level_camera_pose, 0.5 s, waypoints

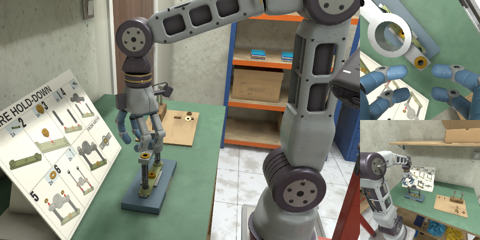R -83 369 648, 1 100 -4, 62 -3 -79, 31, tips 18 -24 131, 18 23 131, -18 23 131, -18 -23 131. Base. Camera 533, 1 42 91, 100 -3 0
R479592412501600496562497421031t500500500i500500500m500500500r500500500 B500500500

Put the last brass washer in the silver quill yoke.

R488588443479598505515508401032i500501500m500501500r500499500
